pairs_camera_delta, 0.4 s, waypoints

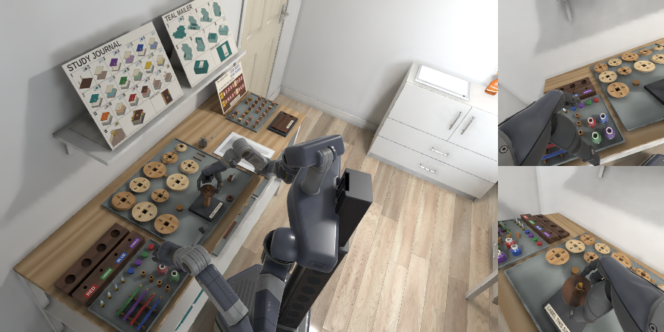R -178 101 1546, -18 92 36, -98 -17 -7, 42, tips 15 7 124, 15 85 125, 6 45 63, -10 43 56, -22 42 51. L -252 307 1224, -1 44 90, 92 37 -17, 96, tips 15 12 123, 21 -106 124, 4 -106 125, -13 -107 122, -28 -104 102. Base. Camera 1321, 15 -69 -70

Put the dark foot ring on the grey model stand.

R: position x=-6 y=+26 z=+27 rotation rx=+0.0 ry=+0.4 rz=+0.4 grip=-15 thumb thumb_x=+1 thumb_y=+15 thumb_z=-1 index index_x=+1 index_y=-14 index_z=-1 middle middle_x=+0 middle_y=+0 middle_z=+0 ring ring_x=+0 ring_y=+0 ring_z=+0 little little_x=+1 little_y=-1 little_z=+1 | L: position x=+0 y=-1 z=+1 | base forward=+0 left=+0 turn_left=+0.0
